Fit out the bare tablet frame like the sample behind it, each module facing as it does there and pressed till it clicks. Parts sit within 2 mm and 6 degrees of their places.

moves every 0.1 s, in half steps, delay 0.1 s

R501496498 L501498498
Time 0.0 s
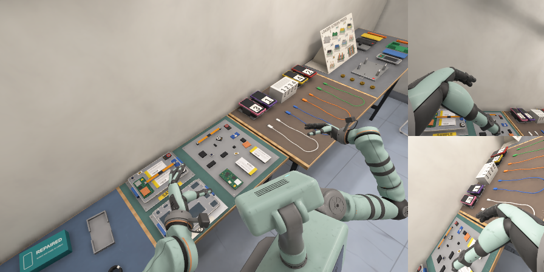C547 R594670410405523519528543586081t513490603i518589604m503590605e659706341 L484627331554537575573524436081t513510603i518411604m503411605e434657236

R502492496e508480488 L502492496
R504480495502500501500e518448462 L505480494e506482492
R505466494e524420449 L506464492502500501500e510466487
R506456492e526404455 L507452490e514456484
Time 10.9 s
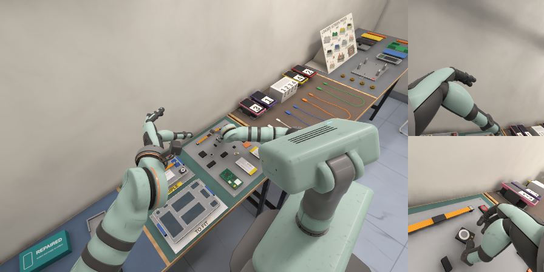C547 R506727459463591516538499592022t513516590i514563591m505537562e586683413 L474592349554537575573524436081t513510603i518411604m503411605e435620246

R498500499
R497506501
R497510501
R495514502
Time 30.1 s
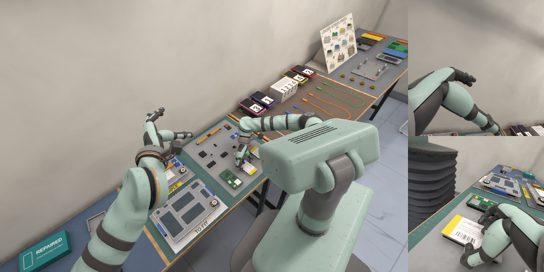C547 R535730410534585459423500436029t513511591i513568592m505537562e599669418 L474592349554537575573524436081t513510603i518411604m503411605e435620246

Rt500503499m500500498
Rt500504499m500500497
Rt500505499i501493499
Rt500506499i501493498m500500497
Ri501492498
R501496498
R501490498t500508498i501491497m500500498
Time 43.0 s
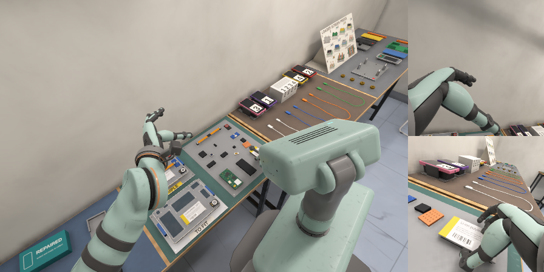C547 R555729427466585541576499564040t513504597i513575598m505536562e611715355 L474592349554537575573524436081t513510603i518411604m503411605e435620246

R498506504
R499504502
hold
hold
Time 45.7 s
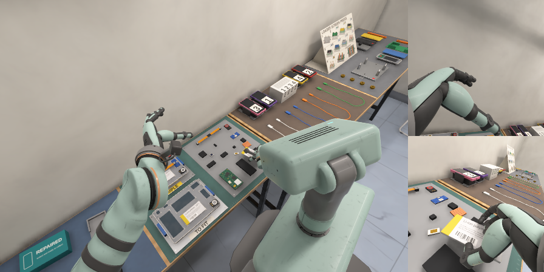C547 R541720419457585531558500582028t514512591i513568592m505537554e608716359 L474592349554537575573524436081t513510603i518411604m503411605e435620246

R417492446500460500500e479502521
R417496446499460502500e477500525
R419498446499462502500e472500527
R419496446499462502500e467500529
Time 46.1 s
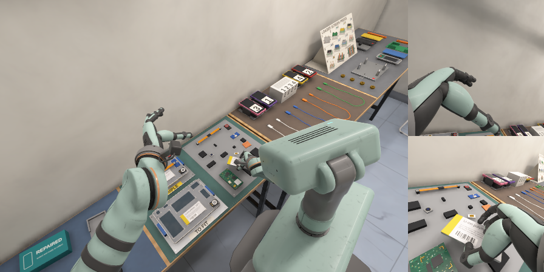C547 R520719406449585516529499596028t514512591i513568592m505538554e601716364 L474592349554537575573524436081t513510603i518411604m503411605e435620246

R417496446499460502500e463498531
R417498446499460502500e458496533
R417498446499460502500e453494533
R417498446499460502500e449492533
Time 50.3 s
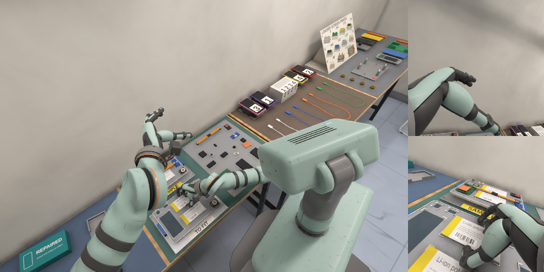C547 R459725365459585466435500576035t513507593i513572595m505537556e562706385 L474592349554537575573524436081t513510603i518411604m503411605e435620246

Rt500500499m500500504
Ri500497497
R498496499t500507497i501492497
Rt500508498i500496499
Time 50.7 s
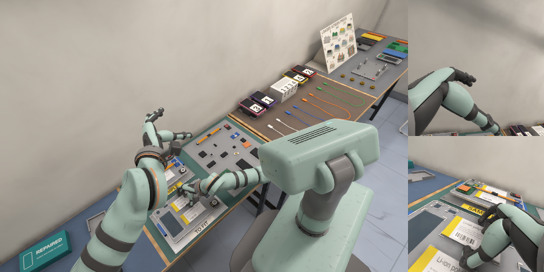C547 R459725365459584465435500576034t513507593i513571593m505537562e562706384 L474592349554537575573524436081t513510603i518411604m503411605e435620246

Rt500505498i500498499
R500498500i500498500
R500502500t501503500i501495500
R503504499
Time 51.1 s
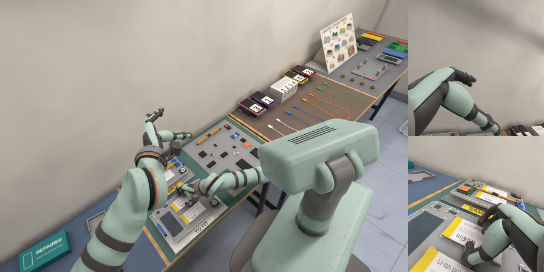C547 R458725365459584465435500576025t513514591i513566591m505537562e561706384 L474592349554537575573524436081t513510603i518411604m503411605e435620246

R503506499
R503508499t500502500
R503512499
R502518501500500500500t499498500
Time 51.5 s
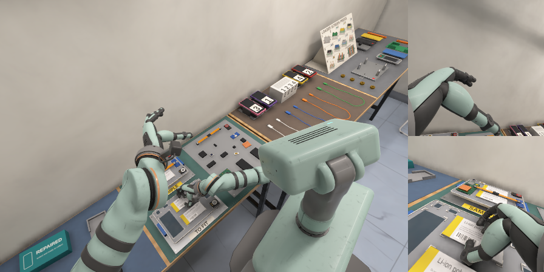C547 R458726365459584465435499576021t515516590i514562591m505537562e562706384 L474592349554537575573524436081t513510603i518411604m503411605e435620246

R502520501t499502500i500494499m500500499
R502522501t499507499i501490498m500500497
R503522499t498509499i500489498
R500522500t497510499m500500497
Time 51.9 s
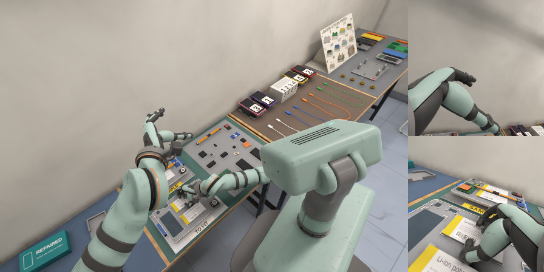C547 R459727365458584465435499576018t517517589i515557589m505537560e562706384 L474592348554537575573524436081t513510603i518411604m503411605e435620246

Rt497508500i500497501m500500497
Rt497505501i499501502
Ri499503502m500500497
Rt496501502i499505503
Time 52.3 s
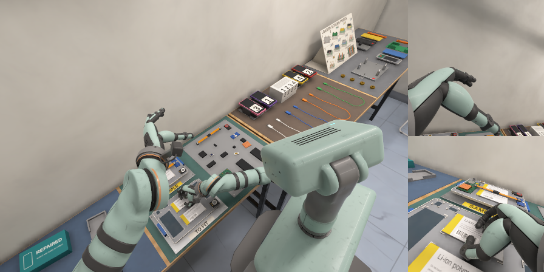C547 R459727364458584465435499576011t518521588i515553588m505537557e562706384 L474592348554537575573524436081t513510603i518411604m503411605e435620246

R499518502t496499502m500500498
R499506502t496495506i498509507m500500501
R497492501t496487509i497517511m500500505
R499484502500502500500t496482511i497523512m500499506e494494504
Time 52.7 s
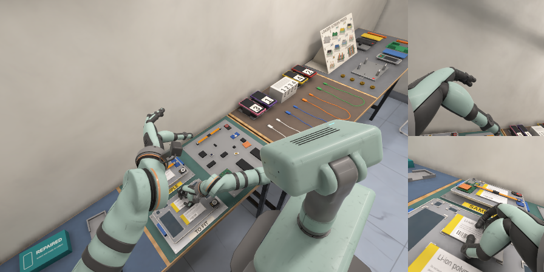C547 R459727365459584466435499576012t517522590i515555591m505537556e562706384 L474592348554537575573524436081t513510603i518411604m503411605e435620246

R504480500500504500500t495481508i498522509m500500505 L503496499
R514476502500514500500t495483504i499521505m500500503
R523470507500524500500t498491501i500508501
R538474513500530500500t500497500i500501500
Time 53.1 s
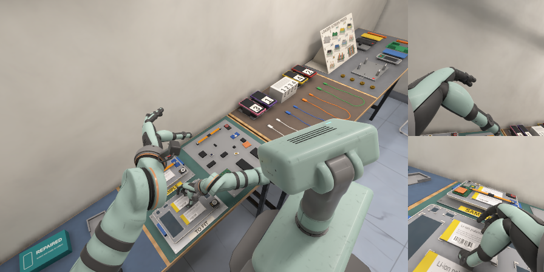C547 R461722366456584470443500582047t511500600i513581602m505536562e562708381 L473592349554537575573524436081t513510603i518411604m503411605e435620246

R547480518500534500500i500497499
R552484520500538500500t501501500i500498500e522522466
R554490521501538498500e520514481
R553494523501538498500e520512485
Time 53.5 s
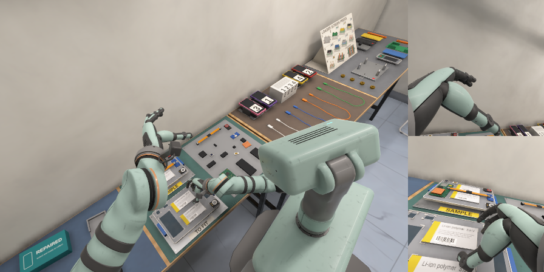C547 R470719370450584481464500593045t512500600i513578601m505536562e566712375 L474592348554537575573524436081t513510603i518411604m503411605e435620246

R552496522500538500500e518510484
R552496520500538500500e520514472
R552496520501538498500e518516458
R554498521501538498500
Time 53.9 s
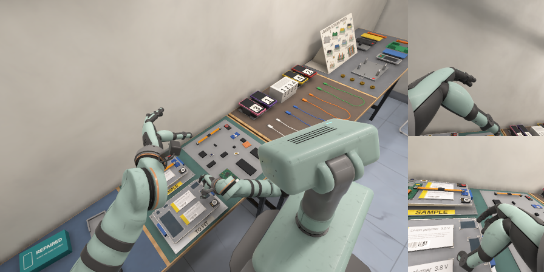C547 R482718376447585497495500600045t513500600i513578601m505536562e572715368 L474592349555537575573524436081t513510603i518411604m503411605e435619246

R552498520502538501500
R552498520502538501500
R552498522501538498500
R552500522501538498500
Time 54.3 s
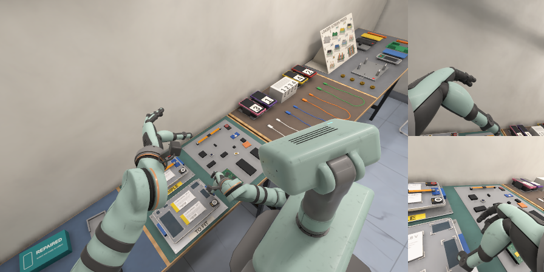C547 R494718381448584512523500597045t513500600i513578601m505536562e576718357 L474592348554537575573524436081t513510603i518411604m503411605e435620246

R552500522500538500500
R552500522500538500500
R552502522500538500500e503502466
R551506519501538498500e503502479
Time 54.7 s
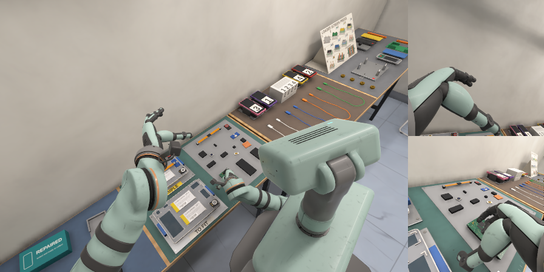C547 R503718386453585525547500589045t513500600i513578601m505536562e577719349 L474592348554537575573524436081t513510603i518411604m503411605e435620246

R550508521501536498500e504500486
R542512520500532500500e505500489
R534514516500530500500e502500492
R524516509500524500500e500500491
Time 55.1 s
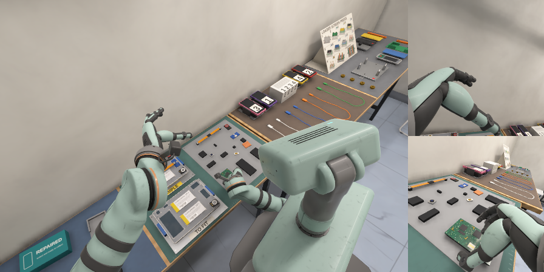C547 R513721391461585536568500573045t513500600i513578601m505536562e579719346 L474592349554537575573524436081t513510603i518411604m503411605e435620246

R515518505500518500500e498500490
R508516502500510500500
R504510500500504500500
R502504501500502500500
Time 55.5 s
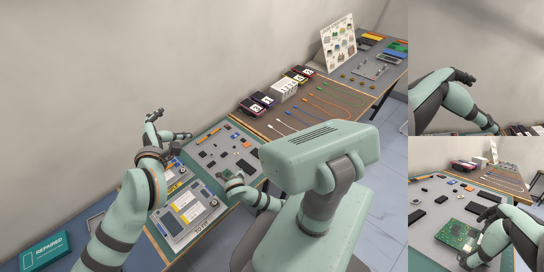C547 R516725392465585540576500565045t513500600i513578601m505536562e579719344 L474592348554537575573524436081t513510603i518411604m503411605e435620246

R502500501
hold
hold
R501500503
R500506504
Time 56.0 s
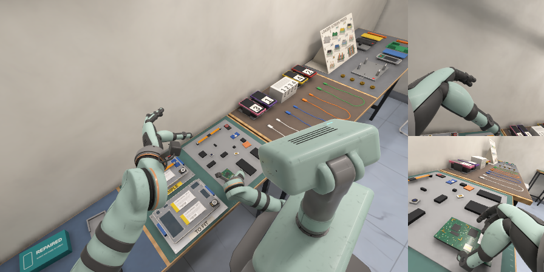C547 R516726392465585540576500565045t513500600i513578601m505536562e579719344 L474592348554537575573524436081t513510603i518411604m503411605e435620246

R497510505501500498500
R497512507
R497510507
R498508504
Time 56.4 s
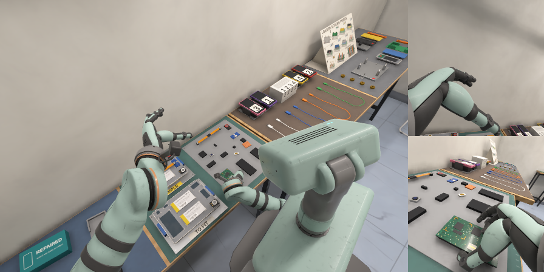C547 R515729394466585541576499565045t513500600i513578601m505536562e579720345 L474592349554537575573524436081t513510603i518411604m503411605e435620246

R499504502
R501504503
R501502503
hold
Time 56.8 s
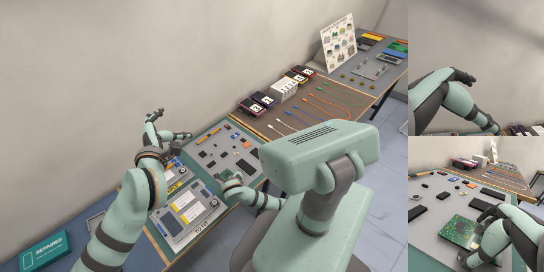C547 R514730394466585541576499565045t513500600i513578601m505536562e579720346 L474592348554537575573524436081t513510603i518411604m503411605e435620246

hold
Rt500502498i500497497
Rt500506494i500495494
Ri500495494
Rt500505494i500496494
Rt500504495i500496495
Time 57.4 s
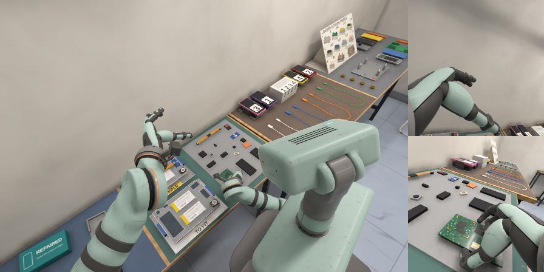C547 R514730394466585541576499565037t513505596i513573596m505536562e579720346 L474592349554537575573524436081t513510603i518411604m503411605e435620246

Rt500504496i500495496
Rt500505498i500495498
Rt500502500i500498500
Rt500505500i501493500m500500499
Rt500509499i502489498m500500497
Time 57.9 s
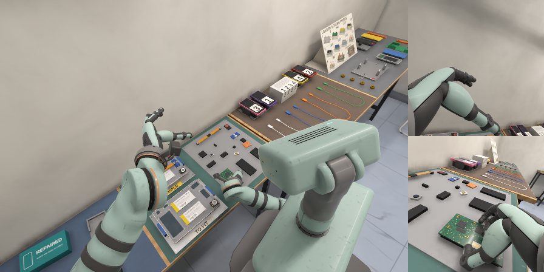C547 R514730394466585541576499565032t513509591i512571592m505536562e579720346 L474592349554537575573524436081t513510603i518411604m503411605e435620246

Rt500511498i502488497
Rm500500497
Rm500500497
hold
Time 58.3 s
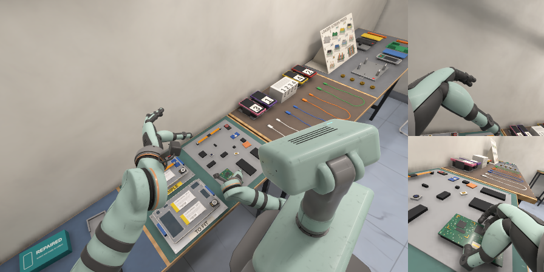C547 R514730394466585541576499565032t513509592i513570592m505536559e579720346 L474592349554537575573524436081t513510603i518411604m503411605e435620246

Rm500500497
hold
R502492501
R502484501500498500500m500500498
R501480498500492500500
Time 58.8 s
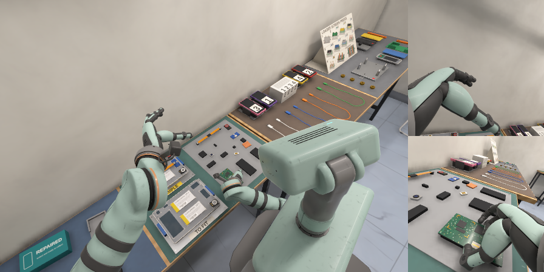C547 R514730394466585541576499565031t513510592i513570592m505536555e579720346 L474592349554537575573524436081t513510603i518411604m503411605e435620246

R499478497500484500500
R494476493500474500500m500501499e514500509
R490474489500468500500e516500508
R484476486500466500500
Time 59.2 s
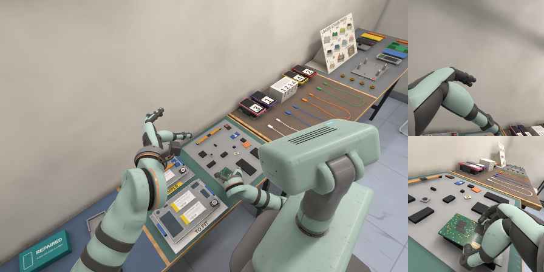C547 R513725394462585536568499574032t513510592i513570592m505537554e580720347 L474592349555537575573524436081t513510603i518411604m503411605e435620246

R480482482499464502500
R476486480499462502500
R476486480500462500500
R476488480500462500500
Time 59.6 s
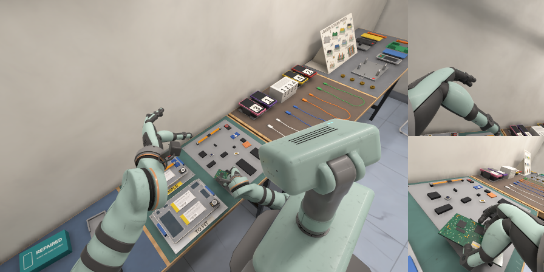C547 R508721389453585524545500589032t513510592i513570592m505537553e584719353 L474592348554537575573524436081t513510603i518411604m503411605e435620246

R474490479499462502500e511494552
R474492479499464502500e509492555
R474494479500462500500e506488554
R474494479500462500500e506486554
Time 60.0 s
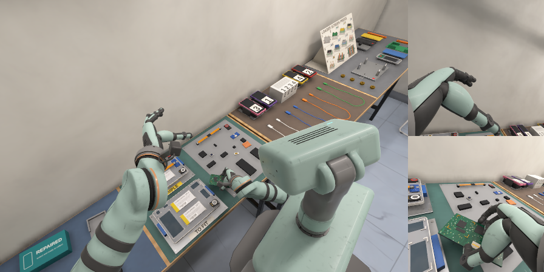C547 R501720384448585508515499599032t513510592i513570592m505537553e586718366 L474592349554537575573524436081t513510603i518411604m503411605e435620246

R474494479499462502500e504484553
R474494479499462502500e501482554
R474496479500462500500e498478556
R472496480500462500500e496474556
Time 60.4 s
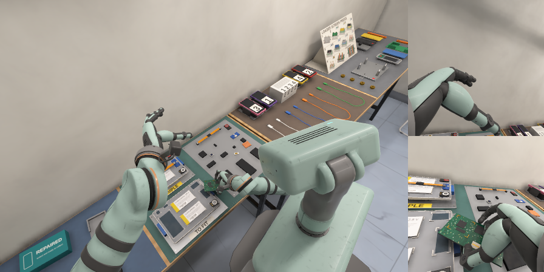C547 R495719379447585495489499599032t513510592i513570592m505537553e587715374 L474592349554537575573524436081t513510603i518411604m503411605e435620246

R473496478497462501500e492472554
R473496478497464501500e491472553
R472496480499462502500
R472496480500462500500
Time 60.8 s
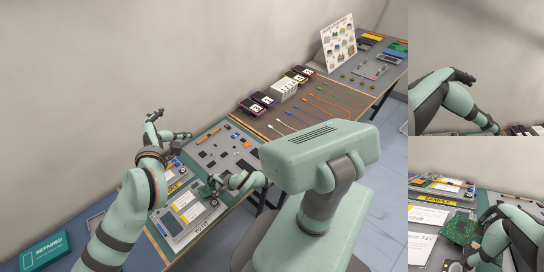C547 R489719374451585480462500592032t513510592i513570592m505537553e585709386 L474592349554537575573524436081t513510603i518411604m503411605e435620246

R472496480500462500500
R471496477499462502500
R471496477499462502500
R471496477498462499500
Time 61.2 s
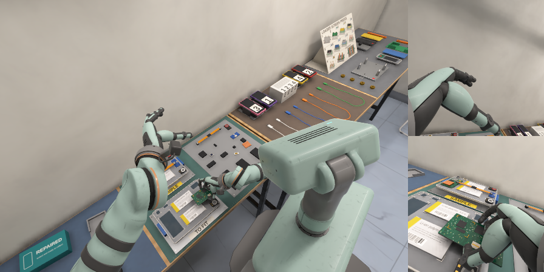C547 R483719369459585467437499577032t513510592i513570592m505537553e581703395 L474592349554537575573524436081t513510603i518411604m503411605e435620246

R472496480498462499500e470464537
R470496479499462502500e469462534
R470496479499462502500
R471496477500462500500
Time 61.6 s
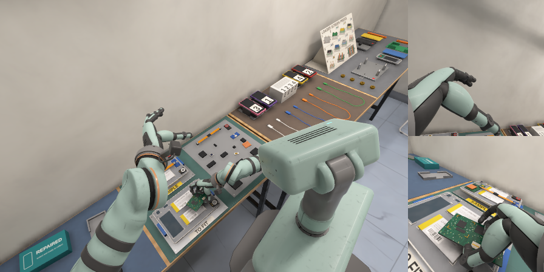C547 R476719363470585456417500556032t513510592i513570592m505537553e575696402 L474592349554537575573524436081t513510603i518411604m503411605e435620246

R471496477500464500500
R469496477499464502500
R469496477499462502500
R469496477500462500500
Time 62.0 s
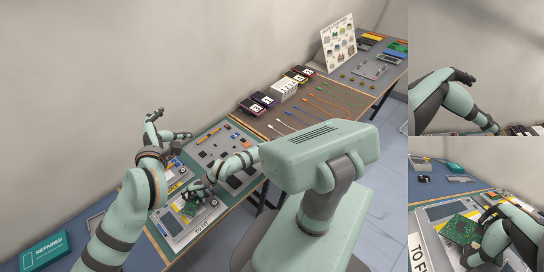C547 R470719358484585450405499530032t513510592i513570592m505537553e566689406 L474592349554537575573524436081t513510603i518411604m503411605e435619246

R469494477498462499500
R471496477500462500500
R472496476500462500500
R472496476500462500500
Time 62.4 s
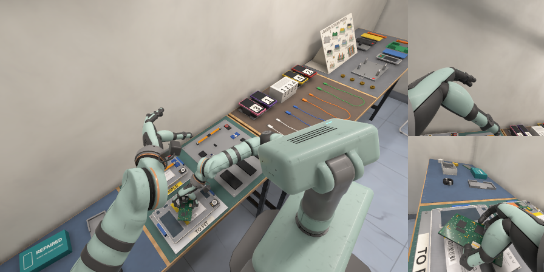C547 R462719352501585447400500498032t513510592i513570592m505537553e551680406 L474592349554537575573524436081t513510603i518411604m503411605e435619246

R472498476500464500500
R472500476500464500500
R472498476499462502500
R473500474501462503500
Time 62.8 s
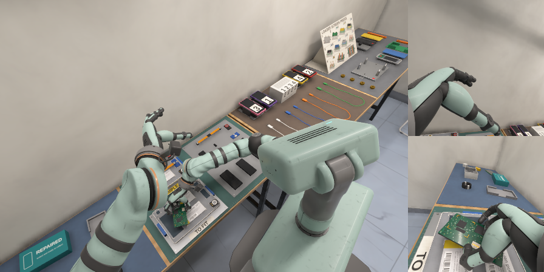C547 R457720348515585449404501473032t513510592i513570592m505537553e542679401 L474592349554537575573524436081t513510603i518411604m503411605e435619246

R474504475502464501500
R477504478500468500500
R480506482500472500500
R486508487502476501500
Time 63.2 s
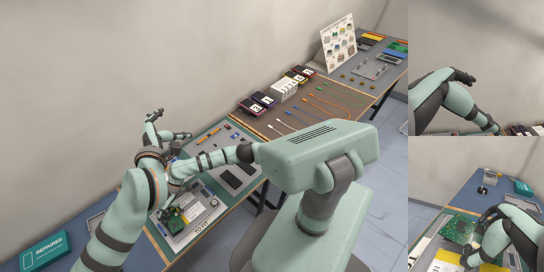C547 R451721342528584454415500448032t513510592i513570592m505537553e529677389 L474592348554537575573524436081t513510603i518411604m503411605e435619246

R493508492502482501500
R500508496499490502500
R503506499499496502500
R504502502502498501500
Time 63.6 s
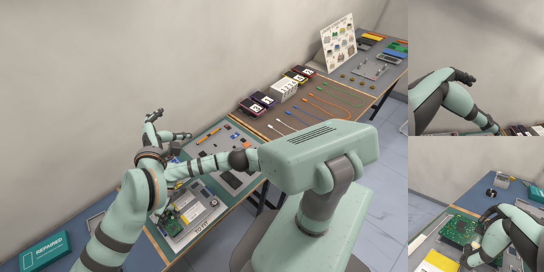C547 R449723340534584459423500436032t513510592i513570592m505537553e522675380 L473592348554537575573524436081t513510603i518411604m503411605e435619246

hold
hold
R503500499
R504504500502498501500
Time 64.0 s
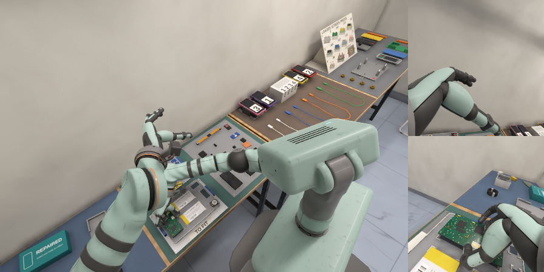C547 R449724341534585460424500435032t513510592i513570592m505537553e522675379 L474592349554537575573524436081t513510603i518411604m503411605e435619246

R504504500
R504502502502498501500
R504500502502500501500
R504500500
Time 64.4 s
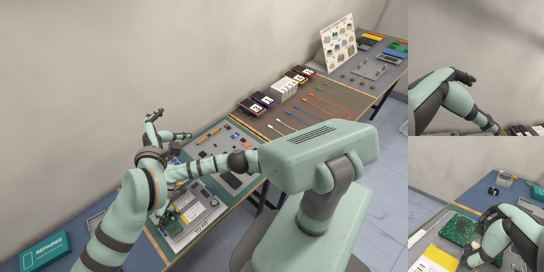C547 R449726341534585461425500434032t513510592i513570592m505537553e521675378 L474592348554537575573524436081t513510603i518411604m503411605e435619246

R504502500
hold
hold
R504500500t499514496i502485496
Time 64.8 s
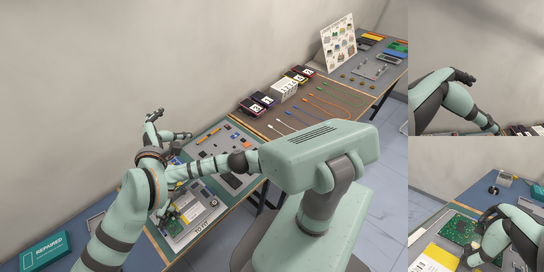C547 R449726341534586461424500435032t514509592i513570592m505537553e521675378 L474592348554537575573524436081t513510603i518411604m503411605e435619246

R504502500t500522493i503477492
R504506500t501526492i504474490
R503508499t500526491
R503512499i503473489
R505516498
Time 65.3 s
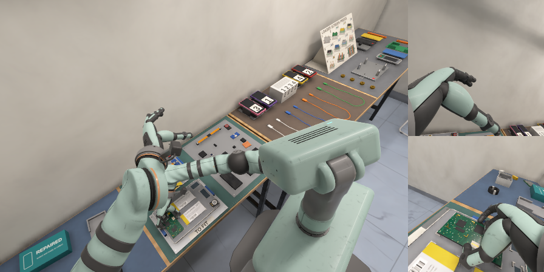C547 R449727341534586461424500435032t515510593i515570592m505537553e521675377 L474592348554537575573524436081t513510603i518411604m503411605e435619246

R505522498t500527491
R503524499
R503526499
hold
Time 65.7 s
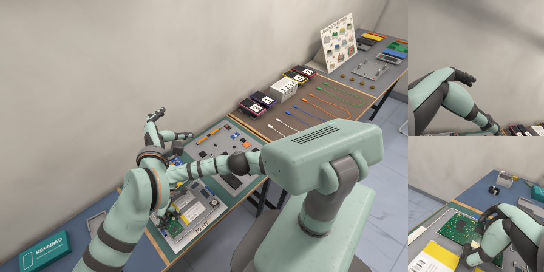C547 R449727341534586461425499434032t515510593i514571592m505537553e520674375 L475592348554537575573524436081t513510603i518411604m503411605e435620246

R503518499
R503510499
R503504499
R503500499
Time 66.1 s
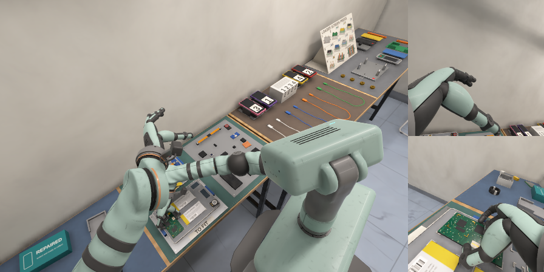C547 R449727341534586461425500434032t515510593i513570591m505537553e520675376 L474592349554537575573524436081t513510603i518411604m503411605e435620246

R503498499
hold
hold
Rt501521494i503480494
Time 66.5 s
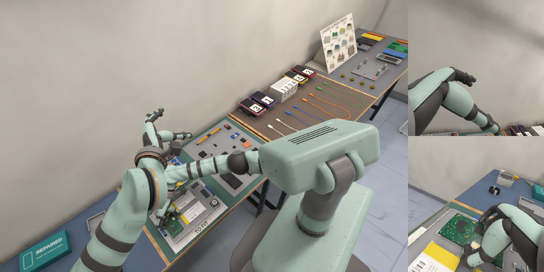C547 R449727341534586461425500434032t514510594i513570592m505537553e521675377 L474592348554537575573524436081t513510603i518411604m503411605e435620246

R502498501t500508499i501493499
Rt500500501i500500501
R502494501t500499502i500502502
R504484502i499503503
R506474505502504501500e509492528
R518466528505514503500t500498501i500503503m500499503e530494563
